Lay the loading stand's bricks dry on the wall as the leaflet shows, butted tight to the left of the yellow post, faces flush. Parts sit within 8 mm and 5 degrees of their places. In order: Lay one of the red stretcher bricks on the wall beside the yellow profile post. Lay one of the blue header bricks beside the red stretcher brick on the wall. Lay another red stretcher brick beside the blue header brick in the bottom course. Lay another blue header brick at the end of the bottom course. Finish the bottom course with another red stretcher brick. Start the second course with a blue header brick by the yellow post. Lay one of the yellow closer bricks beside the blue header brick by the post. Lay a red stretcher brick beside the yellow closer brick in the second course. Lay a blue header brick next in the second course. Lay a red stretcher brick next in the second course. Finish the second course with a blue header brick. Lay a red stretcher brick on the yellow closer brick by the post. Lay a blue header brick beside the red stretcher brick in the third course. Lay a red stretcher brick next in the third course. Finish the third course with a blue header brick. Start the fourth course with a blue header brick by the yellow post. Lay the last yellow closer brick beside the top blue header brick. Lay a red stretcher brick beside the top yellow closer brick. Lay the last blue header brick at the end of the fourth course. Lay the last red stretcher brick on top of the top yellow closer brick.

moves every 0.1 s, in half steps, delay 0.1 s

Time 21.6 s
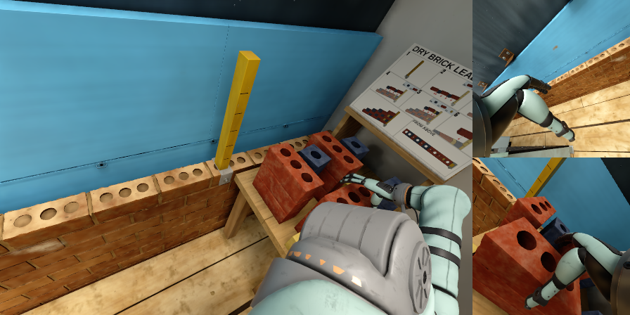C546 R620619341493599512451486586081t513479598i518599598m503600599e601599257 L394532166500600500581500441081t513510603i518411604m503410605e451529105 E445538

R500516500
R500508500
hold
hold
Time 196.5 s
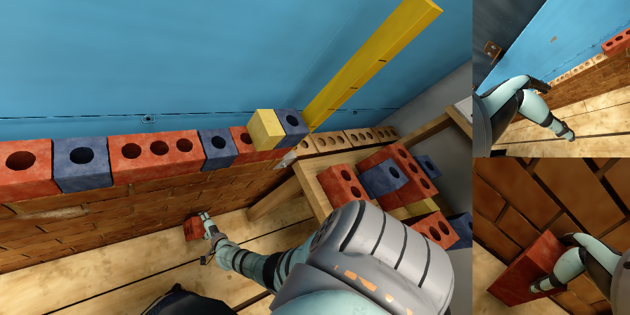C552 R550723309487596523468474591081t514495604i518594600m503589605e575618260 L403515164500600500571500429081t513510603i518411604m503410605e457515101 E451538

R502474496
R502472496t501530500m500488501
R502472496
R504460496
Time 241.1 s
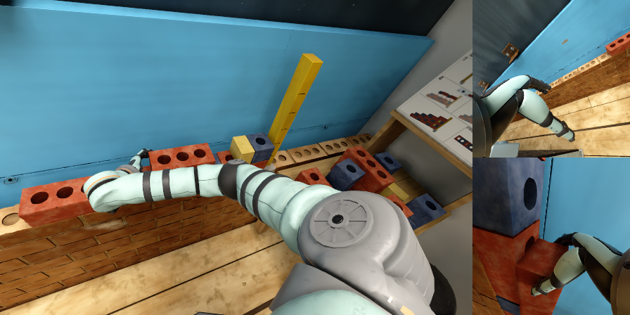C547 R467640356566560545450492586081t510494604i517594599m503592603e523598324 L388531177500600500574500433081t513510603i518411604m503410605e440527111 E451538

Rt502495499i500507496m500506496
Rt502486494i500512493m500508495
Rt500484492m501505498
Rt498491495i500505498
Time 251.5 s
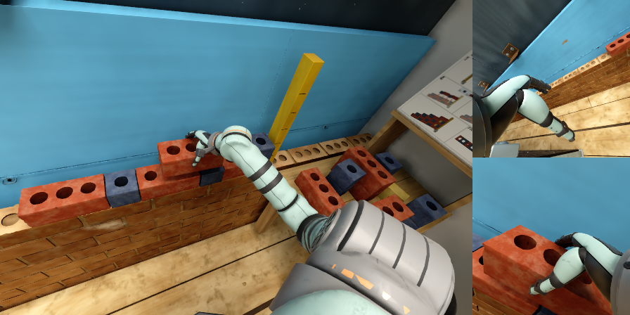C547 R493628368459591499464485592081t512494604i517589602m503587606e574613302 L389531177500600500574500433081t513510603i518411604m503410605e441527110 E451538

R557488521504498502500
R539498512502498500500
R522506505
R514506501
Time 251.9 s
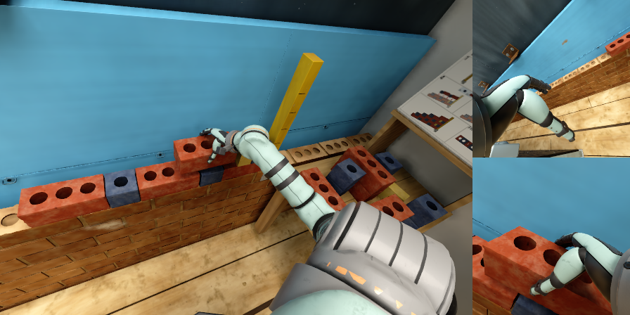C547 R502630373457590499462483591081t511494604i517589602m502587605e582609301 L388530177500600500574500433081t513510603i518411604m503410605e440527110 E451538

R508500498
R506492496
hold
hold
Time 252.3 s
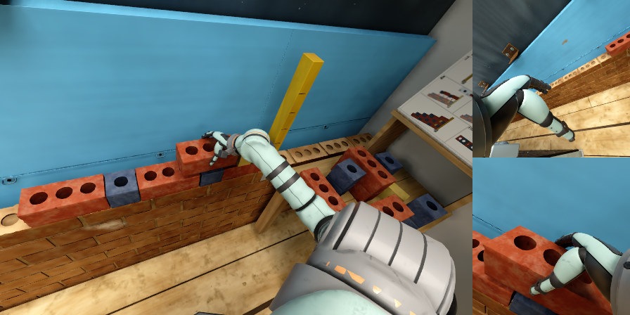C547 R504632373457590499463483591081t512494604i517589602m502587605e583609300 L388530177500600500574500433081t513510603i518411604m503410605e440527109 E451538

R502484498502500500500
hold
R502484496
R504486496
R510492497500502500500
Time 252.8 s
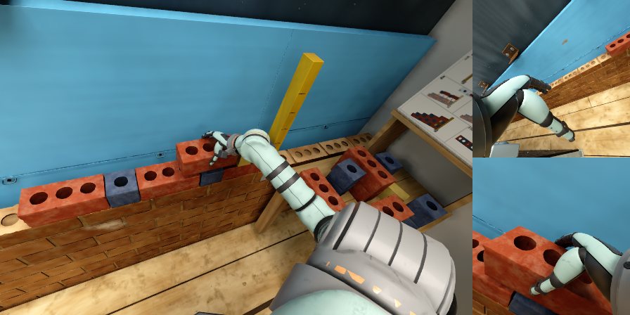C547 R504632374457590500463482591081t512494604i517589602m502587605e583610300 L388531177500600500574500433081t513510603i518411604m503410605e440527109 E451538

R516498501
R514500501500502498500
R510496499
R506492498
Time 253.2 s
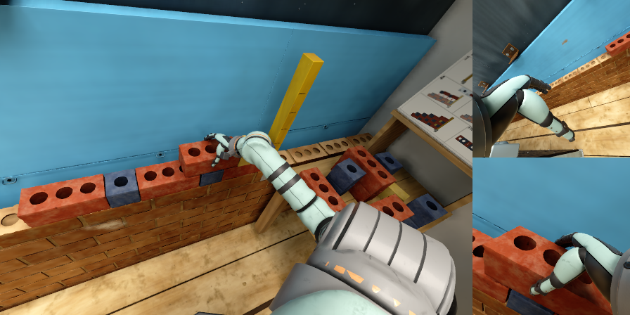C547 R506635374457590500464483592081t512494604i517589602m502587605e583610299 L388531177500600500574500433081t513510603i518411604m503410605e440527109 E451538

R502500496500500500500t501523502i500484503m501489501
R500498496t500508501i500495501m500496500
Rt500499500i500501500m500501500
hold
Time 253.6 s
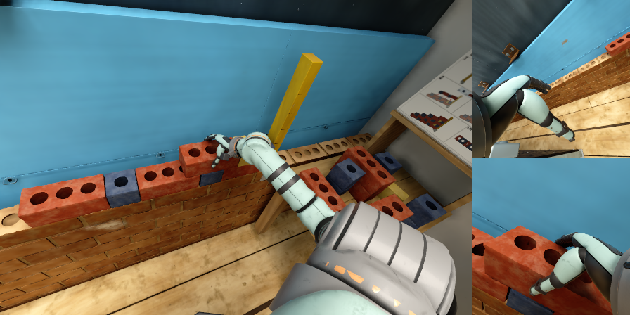C547 R506636375457590499464484592081t511494604i517591602m502589605e583610300 L388531177500600500574500433081t513510603i518411604m503410605e440527110 E451538

Rt500498500i500500499m500501500
Rt501498500i500500499m500501500
Rt501495498i500505496m500505497
Rt502492497i501510495m501506497
Rt502493497i501510495m501504498
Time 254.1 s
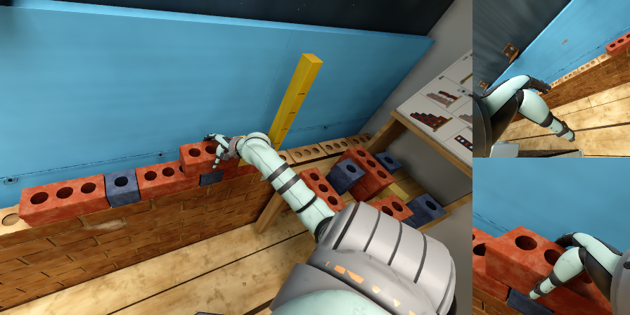C547 R506636375457590500464483592081t512488602i517595599m502593604e583610300 L388531177500600500574500433081t513510603i518411604m503410605e440527111 E451538

Rt501497498i501505498m501501499
Rt500501500i500499501m501499500
Ri500497503
Ri500496503
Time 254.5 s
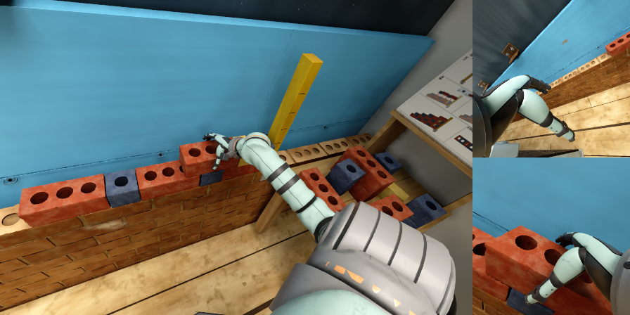C547 R506636375457590500464483592081t513483600i518601596m503595602e583610300 L388531177500600500574500433081t513510603i518411604m503410605e440527111 E451538

R502494500t500497498i500502499m500505497
R502486500t500495497i500501499
R504476498i500500499
R516462493i500498501
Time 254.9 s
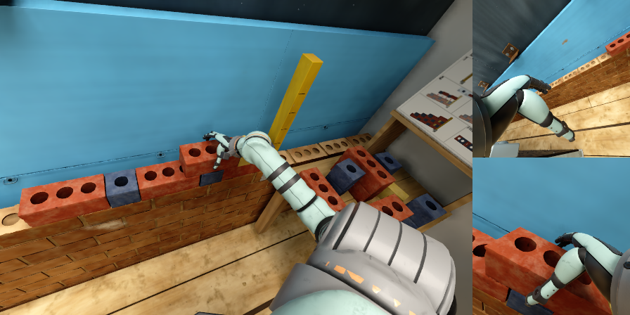C547 R506635375457590500464483592081t513481599i518601597m504599600e583610300 L388531177500600500574500433081t513510603i518411604m503410605e440527110 E451538

R530450490
R551452485500506500500
R575462480498512498500
R591478477498520494500e548482453
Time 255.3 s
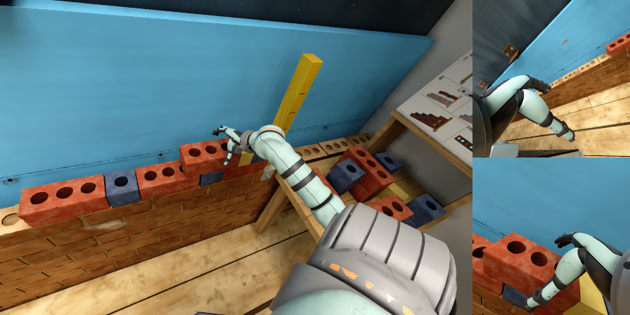C547 R515625373458591501467484593081t513479598i518599598m504600599e590605299 L388531177500600500574500433081t513510603i518411604m503410605e440527110 E451538

R599490481496526492500e539488446
R601496485496530492500e533490448
R600500489495532490500e526492453
R596502493495534490500
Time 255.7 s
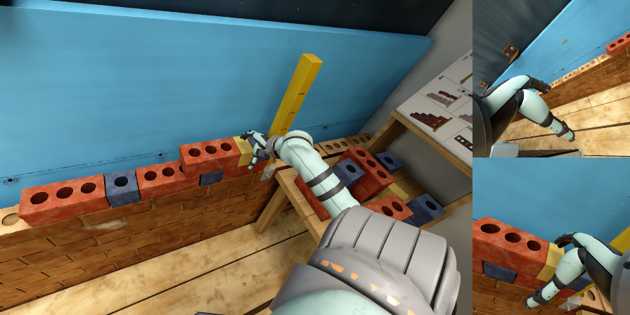C547 R537624371464593507485487598081t513479598i518599598m504600599e600602289 L388531177500600500574500433081t513510603i518411604m503410605e440527111 E451538

R592502497495536490500
R588504500495536488500
R584504500495536488500
R582506502495536490500
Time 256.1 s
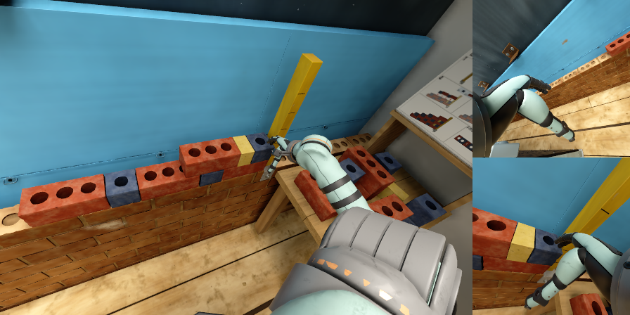C547 R557625371474596512511491599081t513479598i518599598m504600599e604601281 L388531177500600500574500433081t513510603i518411604m503410605e440527111 E451538

R582506504495536490500
R582504504495534488500
R580504504495534488500
R580506506495536488500
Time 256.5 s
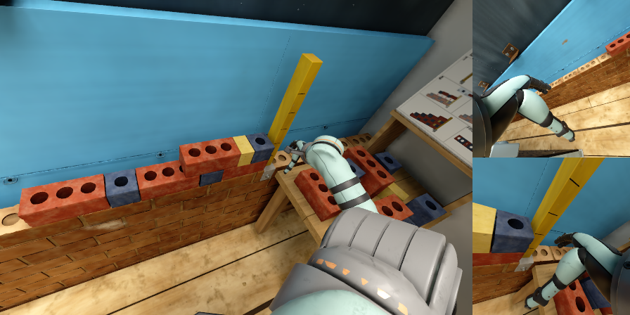C547 R575626373484598515536492593081t513479598i518599598m504600599e604600279 L388531177500600500574500433081t513510603i518411604m503410605e440527111 E451538

R582506506495536488500
R585504508495536490500
R586504508495536490500
R590502507495534488500
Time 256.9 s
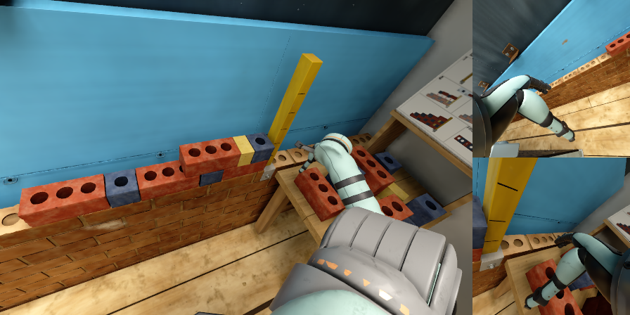C547 R593627376495599514559491580081t513479598i518599598m504600599e604601280 L388531177500600500574500433081t513510603i518411604m503410605e440527111 E451538

R595500509495534488500
R600500507495534488500
R602496505495532490500
R602492503496528492500e513476523
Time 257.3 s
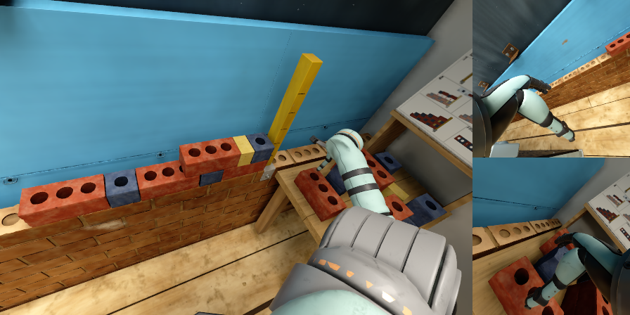C547 R615628378506599510576488564081t513479598i518599598m504600599e604599285 L388531177500600500574500433081t513510603i518411604m503410605e440527111 E451538

R598488501498522492500
R586488498500512494500
R570492494
R546498494
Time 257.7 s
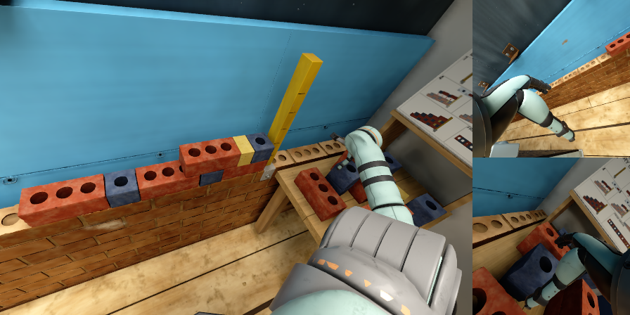C547 R635626379511599508583486553081t513479598i518599598m504600599e607594289 L388531177500600500574500433081t513510603i518411604m503410605e440527111 E451538

R524502495
R510502497
hold
hold
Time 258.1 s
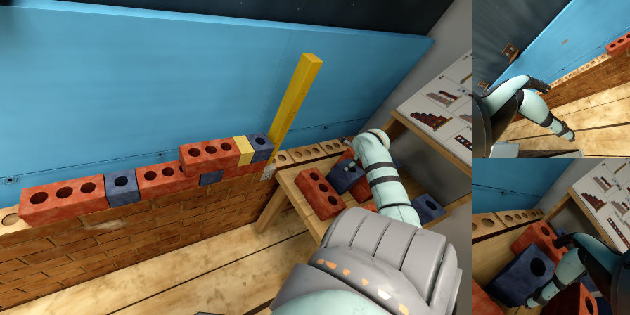C547 R640626379512599508583486553081t513479598i518599598m504600599e608592289 L388531177500600500574500433081t513510603i518411604m503410605e440527111 E451538

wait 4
R500496498
hold
hold
R500506498
R500516498
R500528498498502500500
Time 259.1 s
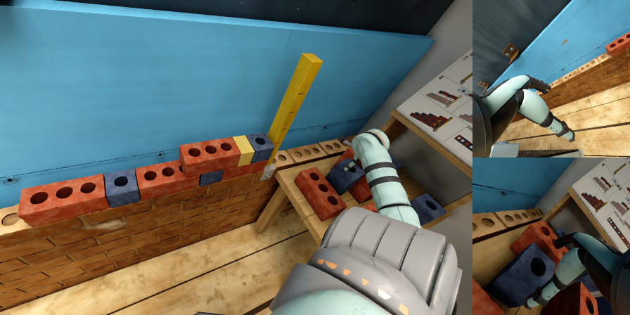C547 R639627379512599508583486553081t513479598i518599598m504600599e608592288 L388531177500600500574500433081t513510603i518411604m503410605e440527111 E451538

R500540500
R502540500500500500500
R502534498
R500524498
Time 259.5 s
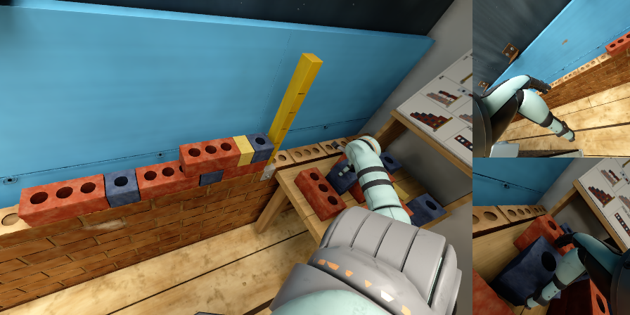C547 R639635379512599507584486553081t513479598i518599598m504600599e606594289 L388531177500600500574500433081t513510603i518411604m503410605e440527111 E451538

R500514498
R500504498
hold
hold
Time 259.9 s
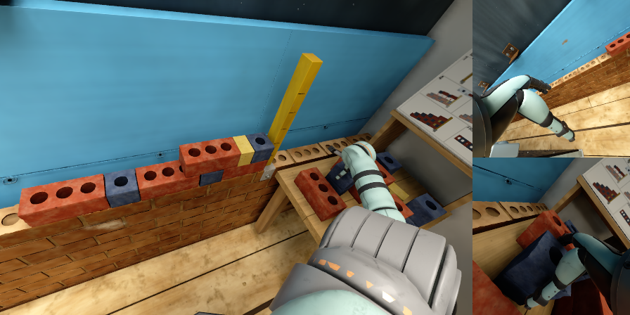C547 R639640379512599507584486553081t513479598i518599598m504600599e605596289 L388531177500600500574500433081t513510603i518411604m503410605e440527111 E451538

Rt500505503m500495503
hold
Rm500495503
Rm500495503
Rm500495503
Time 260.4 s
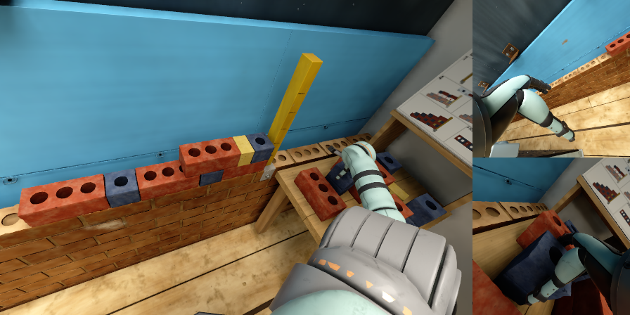C547 R639639379512599507584486553081t513483600i518599598m504595602e605596289 L388531177500600500574500433081t513510603i518411604m503410605e440527111 E451538

Rm500495502
Rt500501500i500498501m500499500
Rt500513503i500491504m500495500
Rt501527505i500482506m500490501
Rt501536503i499477506m500486501
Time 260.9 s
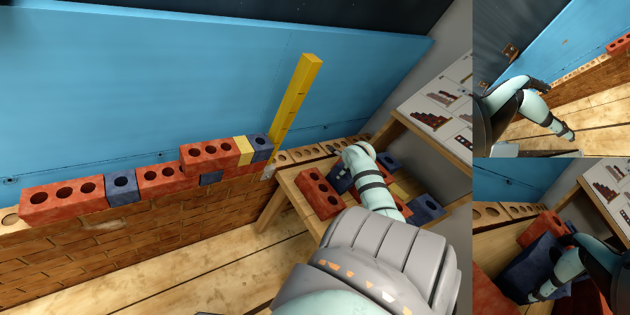C547 R639639379512599507584486553081t513487601i518598599m504592604e605596289 L388531177500600500574500433081t513510603i518411604m503410605e439527111 E451538

Rt501530501i499479505m500486501
Rt501530500i499478505m500484502
R500500498
Rm500484501
R500502498
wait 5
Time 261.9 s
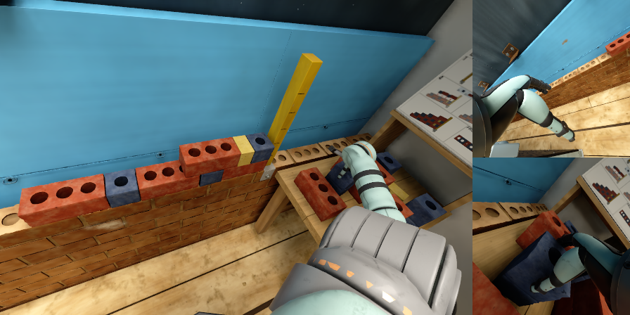C547 R639639379512599508584486553081t513496604i517592601m503590605e605596289 L388531177500600500574500433081t513510603i518411604m503410605e440527111 E451538

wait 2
R498494496
R494482496
R482462495
R464442492500498500500e507494488
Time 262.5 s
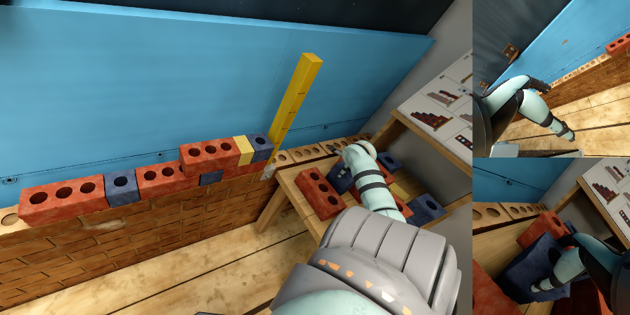C547 R638638378512599507584487553081t513496604i517592601m503590605e605596288 L388530177500600500574500433081t513510603i518411604m503410605e439527110 E451538

R437436485500494500500
R415434482500490500500
R403446485500486500500
R397460485500482500500
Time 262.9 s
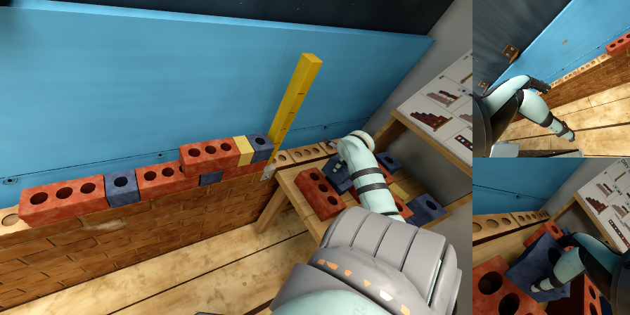C547 R623626375511599508581486557081t513496604i517592601m503590605e605597284 L388531177500600500574500433081t513510603i518411604m503410605e439527110 E451538

R397468485500480500500t499531499i500480504e486520491
R397472485498478500500e486518497
R395474483498478500500e482518501
R393472485500476502500e480518505
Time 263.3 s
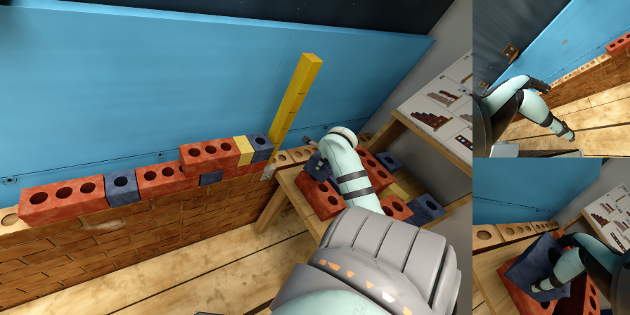C547 R601622371510599509571486569081t513496604i517592601m503590605e602602282 L388531177500600500574500433081t513510603i518411604m503410605e439527110 E451538

R393472487500474502500e481518511
R395474489500472500500e479518517
R395472491500470500500e477516523
R393470491500470502500e476514531
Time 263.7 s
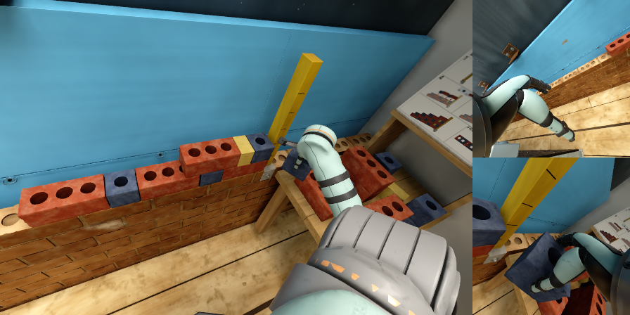C547 R575617367508599511553486584081t512496604i518592601m503590605e596607284 L388531177500600500574500433081t513510603i518411604m503410605e440527110 E451538

R394468493500470502500
R396470493500470500500
R396472495500468500500
R394472495500468502500
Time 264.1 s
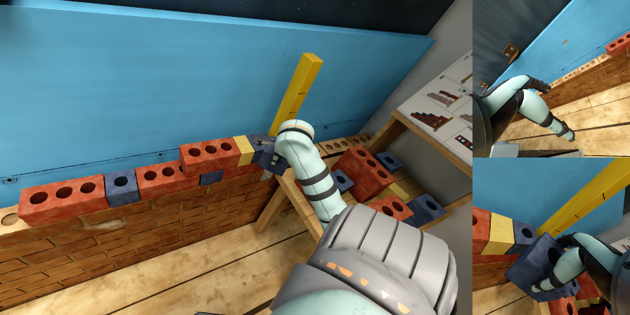C547 R555613365506599513535486592081t512496604i518592601m503590605e591609290 L388531177500600500574500433081t513510603i518411604m503410605e440527110 E451538

R394472495500468502500e457506550
R394476497500468500500e457502552
R394480497500470500500e451502551
R394482497500470502500e448502549
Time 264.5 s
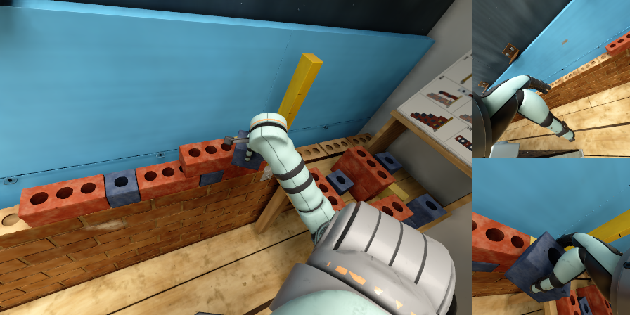C547 R531610364503599513512487598081t512496604i518592601m503590605e581611300 L388531177500600500574500433081t513510603i518411604m503410605e440527110 E451538

R394486497500470502500e448500547
R394488497500470502500
R394490497500472502500
R394490495502474502500
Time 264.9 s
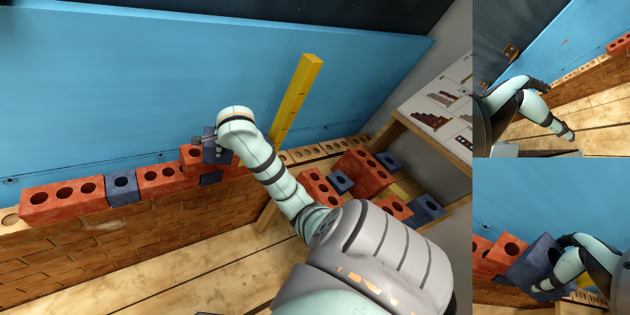C547 R507609363500599513491487599081t512496604i518592601m503590605e569611310 L388531177500600500574500433081t513510603i518411604m503410605e440527110 E451538

R394488495502474502500
R398486493500476502500
R408484493500480502500
R423486492500484502500
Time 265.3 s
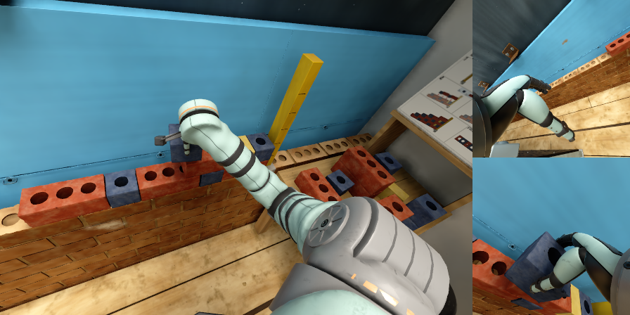C547 R485609361498599513473487595081t512496604i518592601m503590605e555609317 L388531177500600500574500433081t513510603i518411604m503410605e440527110 E451538

R443504491500486502500
R462524492502488502500e502494508
R480552495502488502500e526496503
R492572496500488502500e538502494
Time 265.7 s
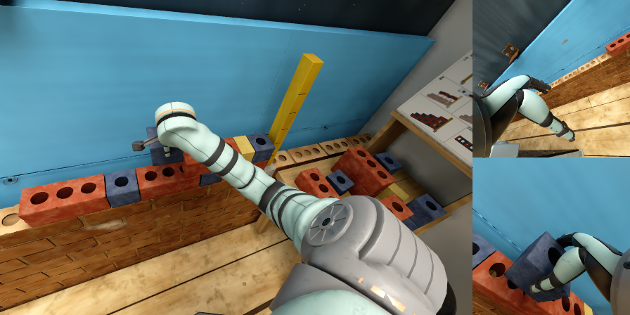C547 R473614359496599513464487592081t512496604i518592601m503590605e548608319 L389531177500600500574500433081t513510603i518411604m503410605e441527110 E451538

R498572498e534504490
R502562500
R504540500
R504520498
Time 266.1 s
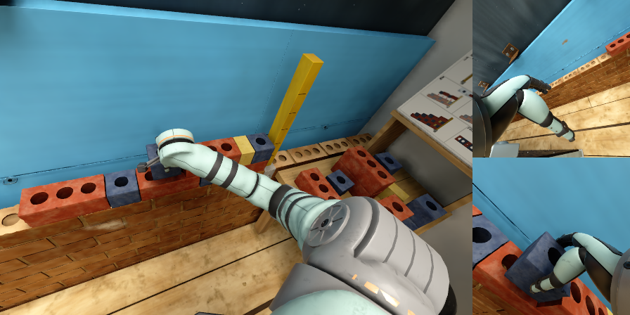C547 R472631359496599512460487591081t512496604i518592601m503590605e554608317 L388531177500600500574500433081t513510603i518411604m503410605e441527110 E451538

R504504498
R502496498
hold
hold
hold
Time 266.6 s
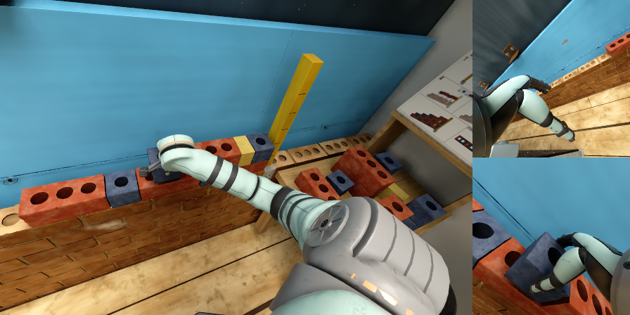C547 R472634359495599512460487591081t512496604i518592601m503590605e556609317 L388531177500600500574500433081t513510603i518411604m503410605e441527110 E451538

hold
R502488498
hold
hold
Rt501530499
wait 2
R512498503500500504500
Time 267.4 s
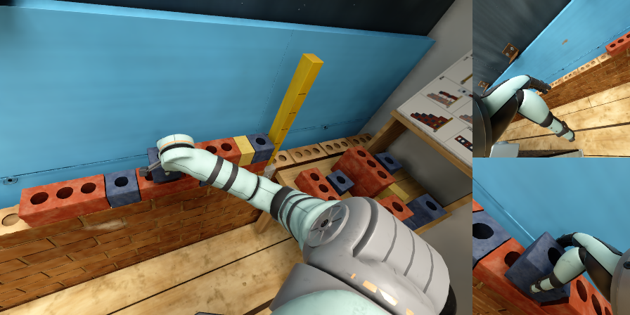C547 R472633359495599512460487591081t513496604i518592601m503590605e556609317 L388531177500600500574500433081t513510603i518411604m503410605e441527110 E451538

R520504509500500506500
R516504507502500504500
R510502501
R504498498
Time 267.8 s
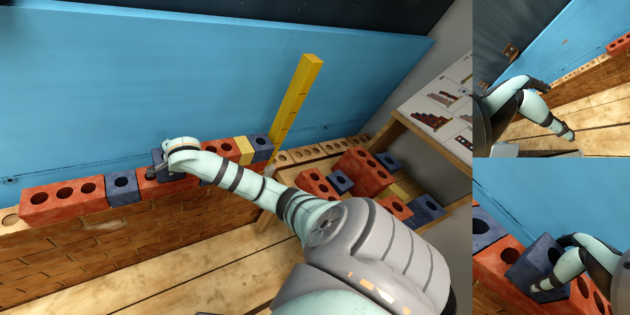C547 R475636361492599512461486591081t513496604i517592601m503590605e559608316 L388531177500600500574500433081t513510603i518411604m503410605e440527110 E451538

R502502498t500523501i499485504m501488501
R502500498500500502500t500508501i500495502m500496501
Rt500499500i500501500m500501500
Ri500501499m500502499
